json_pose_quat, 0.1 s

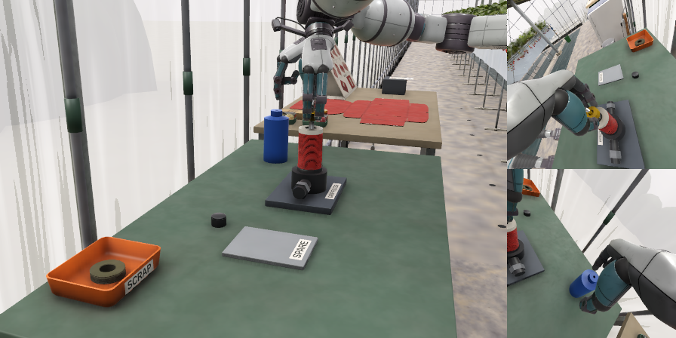R 859 -196 962, 0 0 -100, 87 50 -1, 51, tips 21 9 153, 21 107 155, 8 54 93. L 762 56 965, 0 0 -100, 34 -94 0, 24, tips 21 -35 153, 34 -79 154, 9 -80 155. Base. Camera 556 1124 1171, 29 -91 -31, -95 -31 1
{"right": {"position": [0.859, -0.196, 0.962], "rotation": [0.001, -0.502, -0.865, 0.003], "gripper": 0.051, "thumb": [0.021, 0.009, 0.153], "index": [0.021, 0.107, 0.155], "middle": [0.008, 0.054, 0.093]}, "left": {"position": [0.762, 0.056, 0.965], "rotation": [0.002, -0.985, -0.170, 0.000], "gripper": 0.024, "thumb": [0.021, -0.035, 0.153], "index": [0.034, -0.079, 0.154], "middle": [0.009, -0.080, 0.155]}, "base": [0.000, 0.000, 0.000]}

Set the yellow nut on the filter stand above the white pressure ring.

{"right": {"middle": [0.008, 0.055, 0.092]}, "left": {"position": [0.760, 0.056, 0.960], "gripper": 0.008, "thumb": [0.021, -0.053, 0.148], "index": [0.033, -0.072, 0.152], "middle": [0.009, -0.068, 0.151]}}
